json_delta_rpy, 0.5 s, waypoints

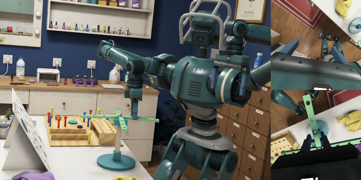R 366 -53 225, -5 4 -100, 53 85 1, 32. L 297 349 418, 0 0 -100, 0 -100 0, 110. Base. Camera 1362 1087 603, -65 -74 -17, -76 64 10

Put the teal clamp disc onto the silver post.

{"right": {"position": {"x": -0.7, "y": -0.2, "z": 45.8}, "rotation": {"roll": 0.0, "pitch": -0.1, "yaw": 0.0}}}
